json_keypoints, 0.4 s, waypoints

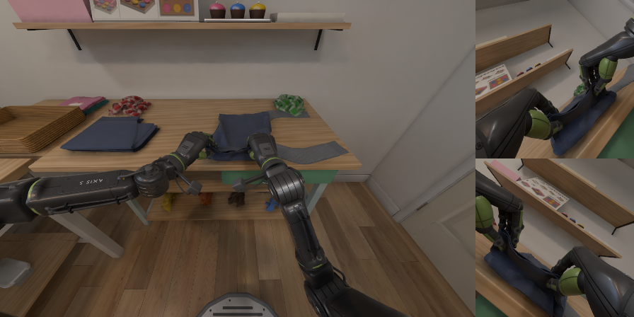R 541 -41 927, 74 18 -65, 63 15 76, 1, tips 16 37 126, 21 53 126, 6 53 127, -13 47 122, -28 49 109. L 535 84 930, 67 -37 -64, -56 31 -77, 1, tips 15 -37 125, 21 -53 126, 5 -52 126, -13 -47 121, -28 -49 109. Base. Head 0 41. Camera 106 1 1263, 75 0 -66, 0 -100 0
{"right": {"points": [452.0, -62.5, 1005.2, 534.1, -42.5, 919.4, 547.3, -39.3, 935.2], "thumb": [16.0, 37.2, 125.9], "index": [20.8, 53.3, 126.5], "middle": [6.3, 52.6, 126.7], "ring": [-12.8, 46.8, 122.1], "little": [-27.7, 48.8, 109.2]}, "left": {"points": [453.8, 129.0, 1006.8, 528.9, 87.5, 922.3, 540.4, 81.0, 938.2], "thumb": [14.9, -36.9, 125.1], "index": [20.7, -53.1, 126.3], "middle": [4.5, -52.0, 125.5], "ring": [-12.7, -47.2, 121.4], "little": [-27.6, -48.8, 109.1]}, "base": [0.0, 0.0, 0.000], "head": [0.001, 0.722]}

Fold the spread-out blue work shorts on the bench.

{"right": {"points": [452.1, -62.3, 1042.0, 534.5, -42.3, 956.5, 547.2, -39.2, 971.7], "thumb": [20.0, 77.2, 106.1], "index": [19.2, 31.4, 116.5], "middle": [5.3, 40.8, 120.7], "ring": [-12.8, 46.6, 122.1], "little": [-27.7, 49.1, 109.2]}, "left": {"points": [453.0, 129.2, 1043.6, 528.3, 87.5, 959.5, 539.5, 81.3, 974.9], "thumb": [19.8, -73.0, 107.2], "index": [19.2, -31.3, 116.1], "middle": [4.5, -42.7, 120.7], "ring": [-12.7, -47.1, 121.4], "little": [-27.0, -48.8, 109.0]}, "base": [0.0, -0.1, 0.000]}
